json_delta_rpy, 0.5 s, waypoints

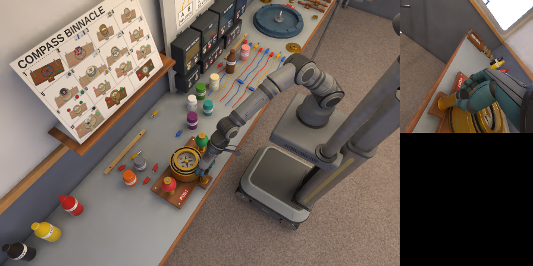R 310 520 113, 1 2 -100, 24 97 2, 22, tips 13 21 104, 19 54 105, 5 56 105. Base. Camera 104 894 1069, 29 -45 -85, -83 -55 1

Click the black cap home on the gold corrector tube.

{"arm": {"position": {"x": 0.1, "y": -0.4, "z": -1.7}, "grip": 0.35, "thumb": {"thumb_x": -0.1, "thumb_y": -3.9, "thumb_z": 0.3}, "index": {"index_x": 0.2, "index_y": 3.9, "index_z": 0.5}, "middle": {"middle_x": 0.1, "middle_y": 3.8, "middle_z": 0.5}}}
